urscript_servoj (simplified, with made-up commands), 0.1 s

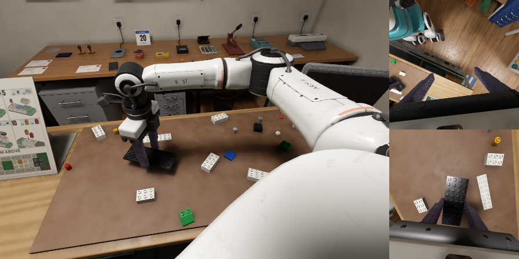R joints 82 41 -87 92 -96 88 20, 499 -206 918, 0 0 -100, 52 -85 0, 62. L joints 2 132 25 95 137 -106 21, 332 376 1275, 0 0 -100, 0 100 0, 128. Torso joints 398. Base. Head -43 43. Camera 131 -57 1372, 54 -50 -68, -68 -73 0
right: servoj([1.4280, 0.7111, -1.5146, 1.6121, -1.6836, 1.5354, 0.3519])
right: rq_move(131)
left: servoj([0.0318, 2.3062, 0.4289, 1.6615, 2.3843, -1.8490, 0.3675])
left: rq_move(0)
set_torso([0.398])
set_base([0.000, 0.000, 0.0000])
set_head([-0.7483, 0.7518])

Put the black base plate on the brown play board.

right: servoj([1.4257, 0.7511, -1.5165, 1.6200, -1.6815, 1.5274, 0.1629])
right: rq_move(150)
